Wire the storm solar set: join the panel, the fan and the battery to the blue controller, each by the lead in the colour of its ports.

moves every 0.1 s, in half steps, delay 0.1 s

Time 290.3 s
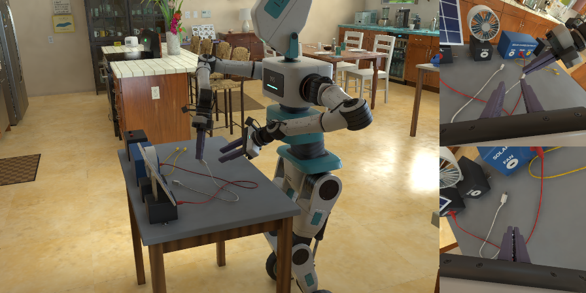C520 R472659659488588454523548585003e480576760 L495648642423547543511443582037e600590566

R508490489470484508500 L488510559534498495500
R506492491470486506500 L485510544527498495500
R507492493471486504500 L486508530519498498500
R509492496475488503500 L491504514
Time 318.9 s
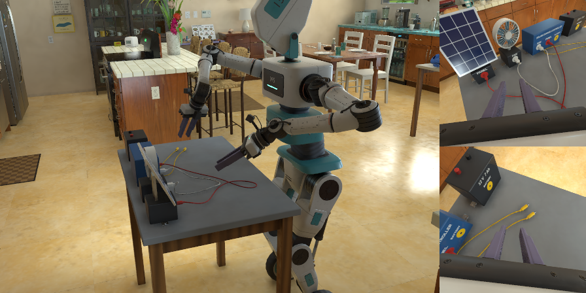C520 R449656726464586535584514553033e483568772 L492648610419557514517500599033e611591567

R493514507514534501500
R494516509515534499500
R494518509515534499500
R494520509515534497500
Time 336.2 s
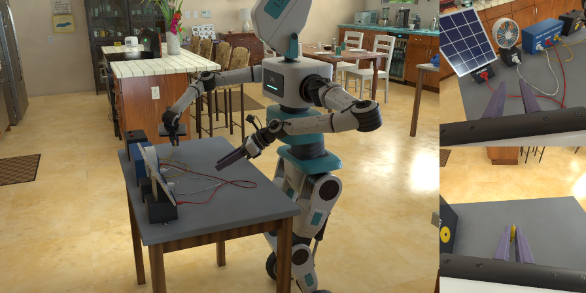C520 R436672750493571570599500510012e479594760 L492648610419557514517500599033e611591567

R492476498500464498500
R492480498500466500500
R492484500500466500500
R492484500500464500500
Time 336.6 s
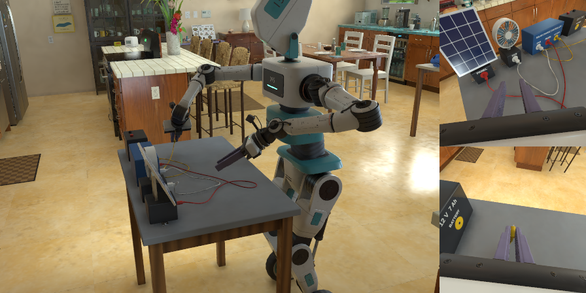C520 R435667750474571566593500537012e480588768 L492648610419557514517500599033e611591567

R492486498500464500500
R492490498500464500500
R492492500500464500500
R490492500500464500500
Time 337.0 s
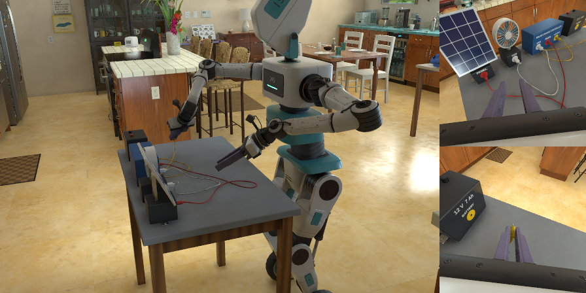C520 R433665750455571554577500564012e481583776 L492648610419557514517500599033e611591567

R490496498500464498500
R490498498500464500500
R488500498500464500500
R488500498500464500500
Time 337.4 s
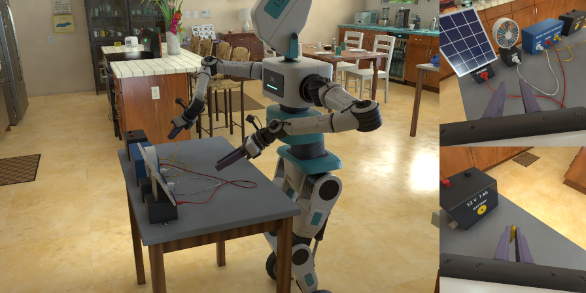C520 R431664749443571542559500581012e485581786 L492648610419557514517500599033e611591567

R488502498500464500500e520486543
R486502497500464500500
R484504497500464500500
R484506497498464500500e530518555
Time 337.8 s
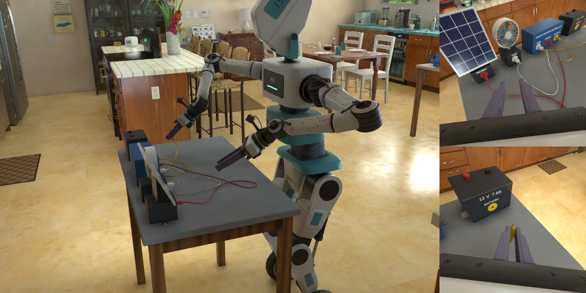C520 R428665749434571525534499594012e489580795 L492648610419557514517500599033e611591567

R482508496498464500500e532522555
R482508496500464500500e532520551
R481508494500464500500e533520548
R479510494500464500500e532522543
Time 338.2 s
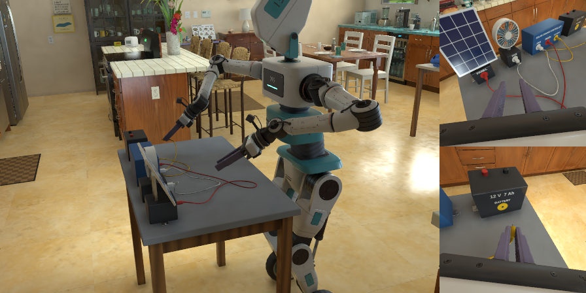C520 R424666748430571505507500600012e496584806 L492648610419557514517500599033e611591567

R476510495500464500500e530518535
R475510495500464502500
R475510491498462502500e522510525
R473510492500466500500e512508513
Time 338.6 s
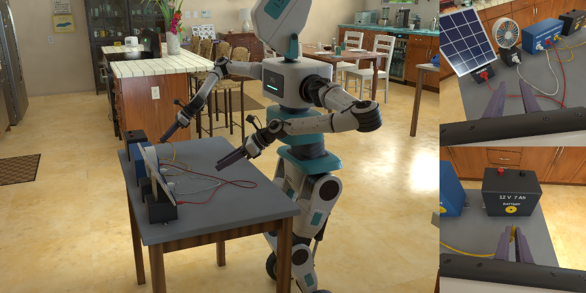C520 R418669746431571485479500598012e502587812 L492648610419557514517500599033e611591567

R467514491500478500500
R466514487500490500500
R479508492
R494502499
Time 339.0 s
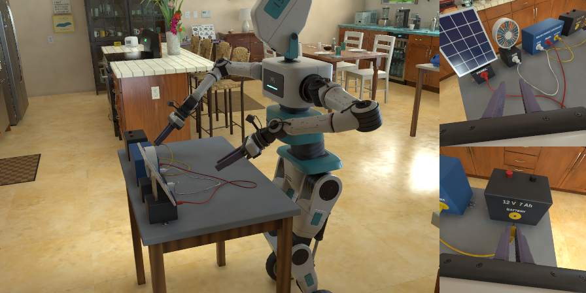C520 R412671744433571478469500595012e499588810 L492648610419557514517500599033e611591567

R500500502
hold
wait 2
R498498500
R494498499
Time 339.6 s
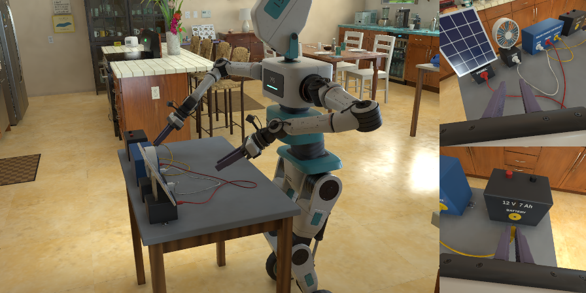C520 R412671744433571478469500595012e499588810 L492648610419557514517500599033e611591567

R490498498
R489496496
R489496496
R491496496
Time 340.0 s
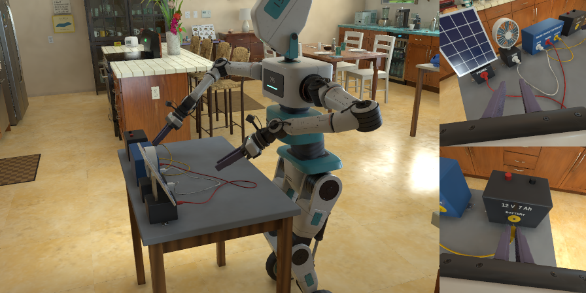C520 R410671744433571478469500595012e498588809 L492648610419557514517500599033e611591567

R490498498
R490498498
R493502496498498502500
R493504496
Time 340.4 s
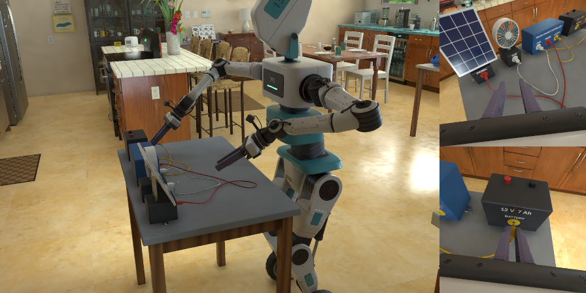C520 R407670743433571478469500595012e497588808 L492648610419557514517500599033e611591567

R494506499500500500500
R495504497
R492502498
R490498498
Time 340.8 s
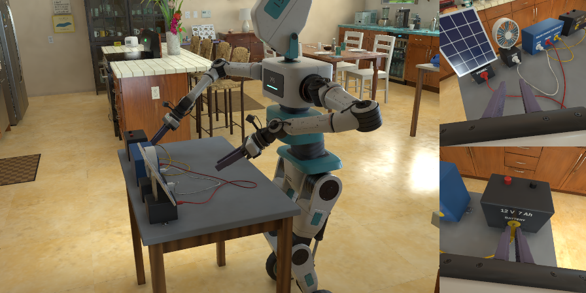C520 R406671743433571478469500595012e496588806 L492648610419557514517500599033e611591567

R491496496
R487498495
R485496495
R483496494
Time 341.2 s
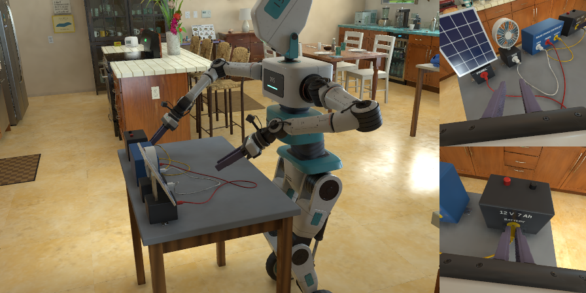C520 R405671742433571478469500595012e495588805 L492648610419557514517500599033e611591567

R481496492
R481496492
R477496491
R471494490
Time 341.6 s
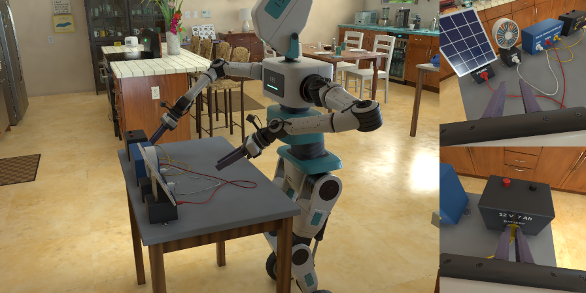C520 R404671742434572478469500595012e494588804 L492648610419557514517500599033e611591567

R467494489
R496504499500500500500
R498504500
hold
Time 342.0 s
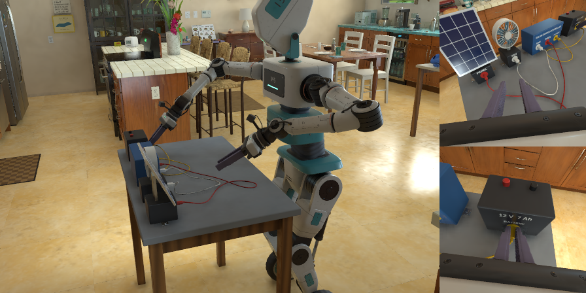C520 R404671742435573479469500595012e494588804 L492648610419557514517500599033e611591567

hold
R496504499
hold
hold
R500504500
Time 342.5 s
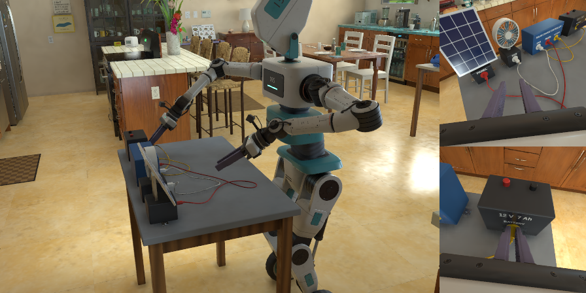C520 R404672742435573478469500595012e494588804 L492648610419557514517500599033e611591567

R504504501
hold
hold
R504504501500500498522
hold
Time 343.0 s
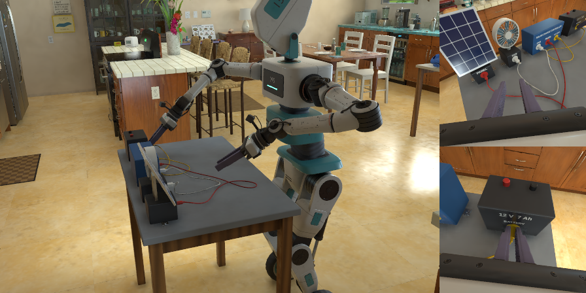C520 R404672742434572478469500595012e495588805 L492648610419557514517500599033e611591567

hold
R500500500
R500496500
R508488502
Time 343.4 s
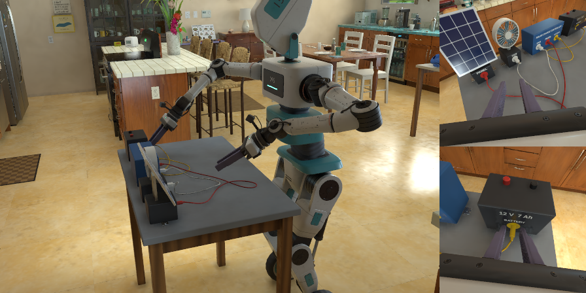C520 R404672742435573478469500595034e495588805 L492648610419557514517500599033e611591567

R515476505
R525462509
R534450513
R538444522e542478543
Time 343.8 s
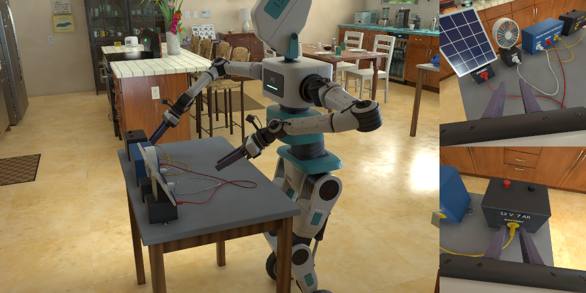C520 R409665744435573478469500595034e500585811 L492648610419557514517500599033e611591567

R538442534e550480547
R538442542
R540442547
R537444550
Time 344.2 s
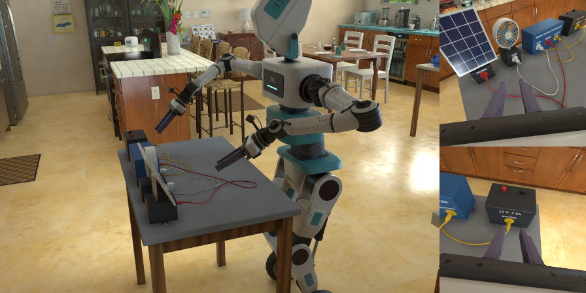C520 R419651753435572478469500595034e512583821 L492648610419557514517500599033e611591567

R535448548
R529458538
R519470526
R507486514
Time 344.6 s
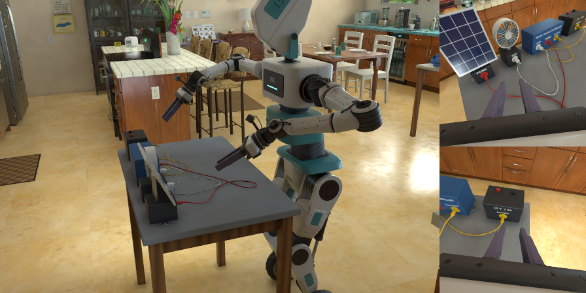C520 R425642761435572478469500595034e523586828 L492648610419557514517500599033e611591567

R501496504500500500500
hold
hold
hold
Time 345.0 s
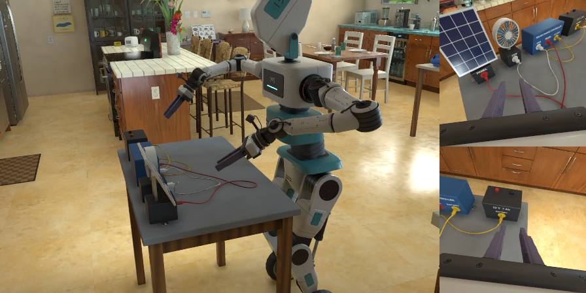C520 R425641762435572478469500595034e524587828 L492648610419557514517500599033e611591567

hold
hold
hold
hold
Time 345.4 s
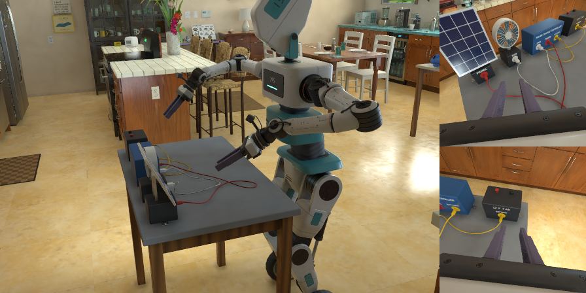C520 R425641762435572478469500595034e524586828 L492648610419557514517500599033e611591567

hold
hold
hold
hold
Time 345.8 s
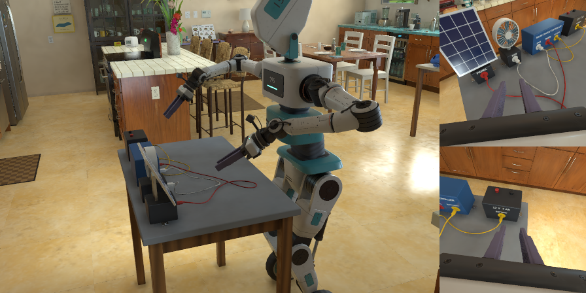C520 R425641762435572478469500595034e524586828 L492648610419557514517500599033e611591567

done
